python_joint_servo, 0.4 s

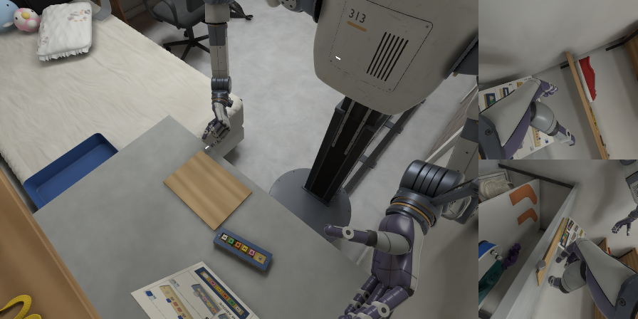R joints -21 72 -52 93 -134 -46 102, 308 -375 828, 91 -4 -42, 5 100 0, 19, tips 15 23 125, 15 71 126, 6 43 74, -10 40 66, -22 39 59. L joints 3 19 -9 142 -7 -57 131, 525 191 1257, 79 -59 14, -61 -75 26, 96, tips 15 12 123, 21 -106 124, 4 -106 125, -13 -107 122, -28 -104 102. Torso joints 837. Base. Camera 652 135 1642, -37 -38 -85, -68 73 -3
right.servo_j([-0.371, 1.256, -0.910, 1.615, -2.335, -0.798, 1.784])
right.gripper.move(0.019)
right.move_thumb(0.015, 0.023, 0.125)
right.move_index(0.015, 0.071, 0.126)
right.move_middle(0.006, 0.043, 0.074)
right.move_ring(-0.010, 0.040, 0.066)
right.move_little(-0.022, 0.039, 0.059)
left.servo_j([0.055, 0.331, -0.154, 2.473, -0.118, -0.995, 2.278])
left.gripper.move(0.096)
left.move_thumb(0.015, 0.012, 0.123)
left.move_index(0.021, -0.106, 0.124)
left.move_middle(0.004, -0.106, 0.125)
left.move_ring(-0.013, -0.107, 0.122)
left.move_little(-0.028, -0.104, 0.102)
torso.move(0.837)
base.move(0.000, 0.000, 0.000)

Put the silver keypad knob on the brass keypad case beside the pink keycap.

right.servo_j([-0.357, 1.232, -0.918, 1.584, -2.350, -0.799, 1.795])
right.move_little(-0.021, 0.039, 0.059)
left.servo_j([0.055, 0.331, -0.154, 2.473, -0.119, -0.994, 2.278])
